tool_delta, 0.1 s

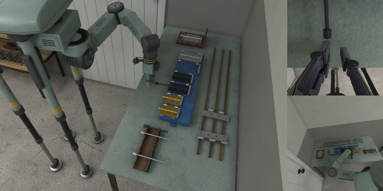R 29 823 831, 0 100 0, -30 0 -95, 20. Base. Camera 869, 0 75 67, 100 0 0

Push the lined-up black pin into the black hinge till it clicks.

R509502500500500500500 B500500500
